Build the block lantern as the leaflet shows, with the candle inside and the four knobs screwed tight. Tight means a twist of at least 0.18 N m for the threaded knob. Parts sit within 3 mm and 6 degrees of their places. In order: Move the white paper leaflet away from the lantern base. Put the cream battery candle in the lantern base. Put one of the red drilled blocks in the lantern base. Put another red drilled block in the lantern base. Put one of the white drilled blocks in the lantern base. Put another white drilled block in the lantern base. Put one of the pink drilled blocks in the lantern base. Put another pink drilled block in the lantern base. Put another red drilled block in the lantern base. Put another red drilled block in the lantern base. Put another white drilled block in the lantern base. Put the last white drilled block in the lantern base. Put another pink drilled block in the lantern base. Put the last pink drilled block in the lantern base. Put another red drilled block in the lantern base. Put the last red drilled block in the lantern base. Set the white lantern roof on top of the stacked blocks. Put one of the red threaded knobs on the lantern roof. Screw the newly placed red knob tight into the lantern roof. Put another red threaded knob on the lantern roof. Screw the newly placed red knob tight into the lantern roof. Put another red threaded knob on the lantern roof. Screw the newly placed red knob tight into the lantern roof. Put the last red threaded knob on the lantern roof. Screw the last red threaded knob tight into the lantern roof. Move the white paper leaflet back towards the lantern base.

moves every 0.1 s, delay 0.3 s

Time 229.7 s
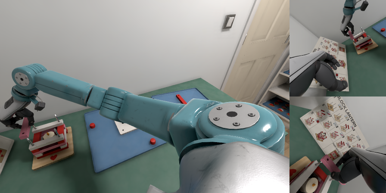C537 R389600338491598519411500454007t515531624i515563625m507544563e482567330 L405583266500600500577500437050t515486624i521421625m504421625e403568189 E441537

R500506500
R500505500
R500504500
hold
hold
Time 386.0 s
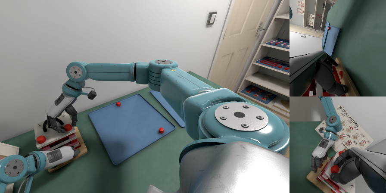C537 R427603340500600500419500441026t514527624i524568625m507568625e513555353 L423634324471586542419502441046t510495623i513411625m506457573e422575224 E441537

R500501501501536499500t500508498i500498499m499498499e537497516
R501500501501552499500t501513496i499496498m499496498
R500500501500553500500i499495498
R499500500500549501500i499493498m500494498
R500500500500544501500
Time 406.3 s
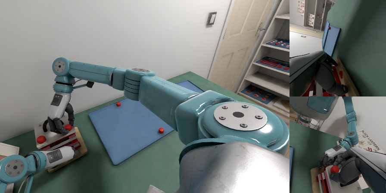C537 R426604340499600499478499403020t516527624i524563626m506562626e495558344 L423634325471586542419502441046t510495623i513411625m506457573e423575224 E441537

R500501501500523500500e527502514
R500500501500530500500t504527489i498486495m500487494
R500500501500532500500
R500500501500532500500
R500500501499532500500
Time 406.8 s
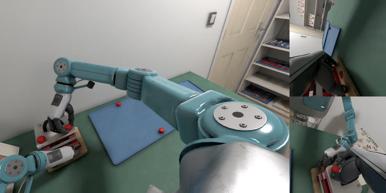C537 R426604340500600500463500407016t514531624i524563625m506562624e500558347 L423634325471586542419502441046t510495623i513411625m506457573e423575224 E441537

R500500500499523500500
hold
R499500501500502500500
Rt508527489m499485494
hold
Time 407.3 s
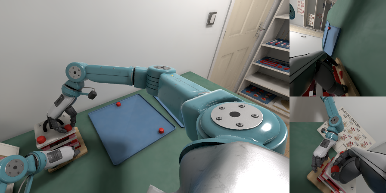C537 R427604340500600500422500437016t513531623i524562625m507562625e514559352 L423634325471586542419502441046t510495623i513411625m506457573e423575224 E441537

hold
R500500500500513500500
R500500500500525500500
R500500500500530500500
R500500501500530500500e513493504
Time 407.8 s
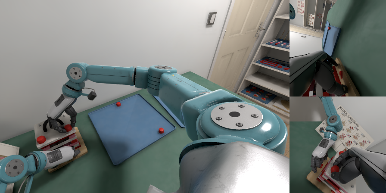C537 R427604340500600500420500440016t514531624i524562625m507562625e515559352 L423634325471586542419502441046t510495623i513411625m506457573e423575224 E441537

R500500501500530500500
R500500501500529500500t509527489
R500500501500519500500
hold
hold
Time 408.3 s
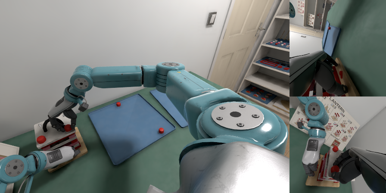C537 R427604340500600500401500486016t513531624i524562625m507562625e521557354 L423634325471586542419502441046t510495623i513411625m506457573e423575224 E441537

hold
hold
R500500500500509499500t510527489m498485493
R500500500500518499500
R499500500499522500500
R499501500499521500500
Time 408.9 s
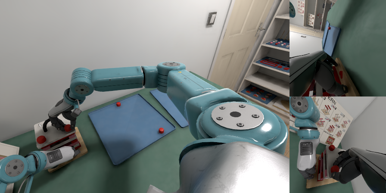C537 R427604340500600500400500502016t513531624i524562625m507562625e522557354 L423634325471586542419502441046t510495623i513411625m506457573e423575224 E441537

R499500499499513499500i497484494m500488494
hold
R499500499500501500500
hold
hold
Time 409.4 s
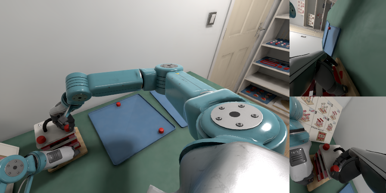C537 R427604340500600500406500533016t516531624i524563625m505561625e520558354 L423634324471586542419502441046t510495623i513411625m506457573e423575224 E441537

R499500499499509499500
R499500499499517499500
R498500499500521500500
R498500499500520500500
R499500499500513500500
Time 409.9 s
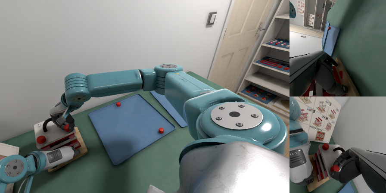C537 R427604340500600500407500538016t516531624i523563625m506561625e519559353 L423634324471586542419502441046t510495623i513411625m506457573e423575224 E441537

R499500500500506500500i498486495m499485493
hold
hold
R499500500499510499500t513527489e491497498
R499500500499518499500
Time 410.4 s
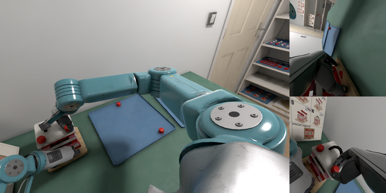C537 R427604339499600500420499560016t511531623i524562625m506562625e515560352 L423634324471586542419502441046t510495623i513411625m506457573e423575224 E441537

R499500499500514500500
R498500499500506500500
R498500499500502500500t513527489i497485495m501488494
hold
hold
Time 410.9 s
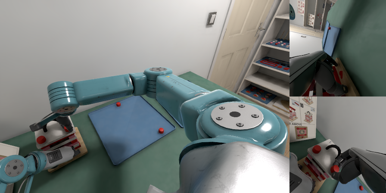C537 R427604340500600500431500573015t512532623i525562625m505561625e511560351 L423634324471586542419502441046t510495623i513411625m506457573e423575224 E441537

R498500499t511521493i497489496m500490496
Rt503507498i499496499m500497499
Rt500499500i500501500m500501500
Rt500499500i500501500m500501500
Rt501498500i500502500m500502500
Rt501498500i500502500m500502500
Rt501497500i500504500m500504500
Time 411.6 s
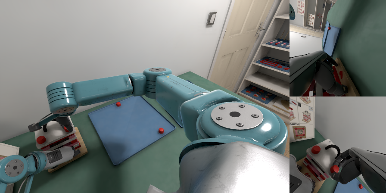C537 R427604340500600500433500574018t511530624i526563625m505562625e511560351 L423634324471586542419502441046t510495623i513412625m506457573e423575224 E441537

Rt501497500i500502500m500503499
Rt500498500
Rt501499500i499500500
R500501501500497500500t502499500i499501500m501501500
R500501501500479499500i499501500
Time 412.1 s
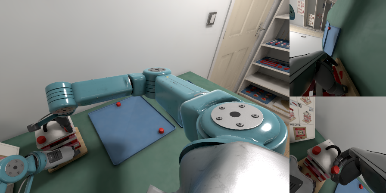C537 R426604339500600500433500574026t512526624i526567625m505567625e511561351 L423634325471586542419502441046t510495623i513411625m506457573e423575224 E441537

R500501502500461499500i499501500
R500501502499452500500
R500501502499450500500
R498501500499450501500t501500501m501502501
R496501499499452501500m501505502
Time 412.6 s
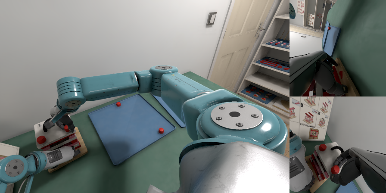C537 R427604339501600500410501544028t514525624i524568625m506568625e516559353 L423634325471586542419502441046t510495623i513411625m506457573e423575224 E441537

R496502499499453500500
R498500501500453500500
R500500502500452500500m500500499
R499501501500451500500t500502500m500498499
R498501501500450500500t500506500i500494500m500494500e453495485
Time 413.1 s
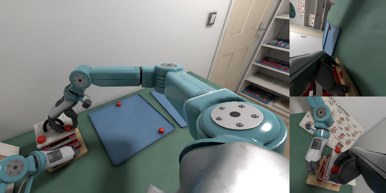C537 R427604340500600500408500460029t515525625i524568625m506569626e520558354 L423634325471586542419502441046t510495623i513411625m506457573e423575224 E441537

R498500501500449500500i500490500m500495500
R499500501500463500500t500506500i500495500m500495500
R500501500501484499500t500500499i499500500m500494500
R500501501502498499500t500509498i499497499m500497499
R500501501501503499500t501519494i499491497m500493497
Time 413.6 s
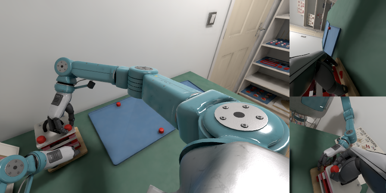C537 R426604340499600499473499404020t515528625i524563626m506564625e499557347 L423634325471586542419502441046t510495623i513411625m506457573e423575224 E441537

R500501502500512499500
R500501502500524500500t502521493i499491497m500492496
R500501501500531500500t503521493i498490497m499491496
R500500501500533500500
R499500501500525500500t507523492i497489496m499489495e525498510
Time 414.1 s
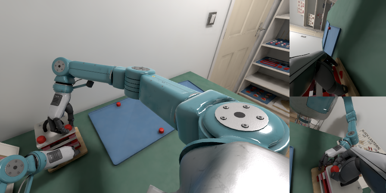C537 R427604340500600500468500405017t514531624i525562625m506563625e496557345 L423634325471586542419502441046t510495623i513411625m506457573e423575224 E441537

Rt510526490i497487495m500487494
R499500501500503500500t511528489i497486495m500487494
hold
Rt512528489
R500500501500508500500i496486495
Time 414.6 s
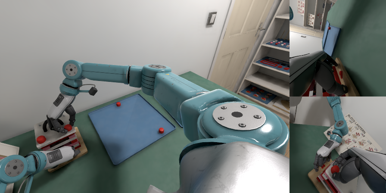C537 R427604340500600500434500425015t510532624i525561625m506562625e510558351 L423634324471586542419502441046t510495623i513411625m506457573e423575224 E441537

R500500500500520500500
R500500500500521500500t513528489m499486494
hold
Rt518528489
R500500501500501500500
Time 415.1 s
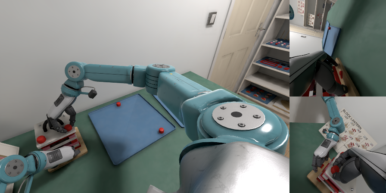C537 R427604340500600500422500437015t508532623i524561625m507563625e513558352 L423634324471586542419502441046t510495623i513411625m506457573e423575224 E441537

Rt519527489i497488495m498486494
Rt516526490i497488496m498487494
Rt510512497i499494498m499494498
R500500500500499500500t499500500i500499500m501501500
Rt499499500i500500499m501502500
R500500500500498500500t499498500i499501500m501503500
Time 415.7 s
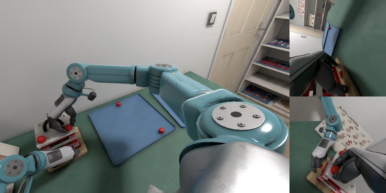C537 R427604340500600500419500441014t508533623i524561625m506562625e515558353 L423634324471586542419502441046t510495623i513411625m506457573e423575224 E441537

R500501501500498500500t501498500i499502500m501502500
R500501501500498500500t501497500i500503500m501503500
R500501501500498499500t504491500i500508500m500508500
R499501501500497499500t506493501i500509500
R499493501t506495501i500505500m499504500
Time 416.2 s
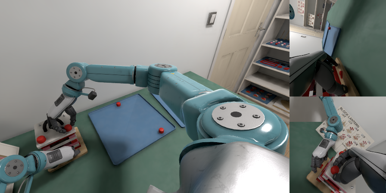C537 R427604340500600500421500439020t507530624i524564625m507566625e515558353 L423634324471586542419502441046t510495623i513411625m506457573e423575224 E441537

R499482501m499500500
R502476506500505500500t503500500
R505477513500514500500m500499500
R510487521500523500500t501499500i500501500m500501500
R512501527500529500500m500501500
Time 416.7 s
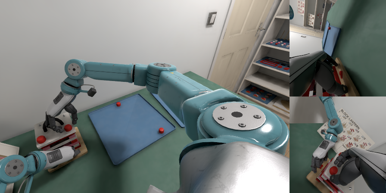C537 R427600340500600500423500437035t513522625i524572625m507573625e514557353 L423634324471586542419502441046t510495623i513411625m506457573e423575224 E441537

R514511530500532500500e530494505
R514514530500533500500e528495503
R514513530500533500500
R514514529500533500500
R513514530500533500500
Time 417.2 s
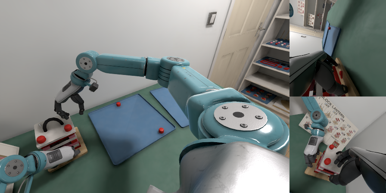C537 R432596351500600500403500474036t515522624i524572625m506573625e525553356 L423634324471586542419502441046t510495623i513411625m506457573e423575224 E441537

R513514530500533500500
R514514530500534500500
R514514530500534500500
R513514530500533500500
R514515530500533500500
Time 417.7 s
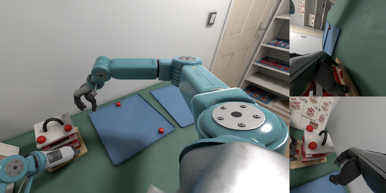C537 R438602365500600500404500528036t515521624i524573625m506573625e534553356 L423634325471586542419502441046t510495623i513411625m506457573e423575224 E441537

R514515530500533500500
R513516530500533500500e489504500
R513516530501534500500
R513515530501534500500
R514516530500533500500
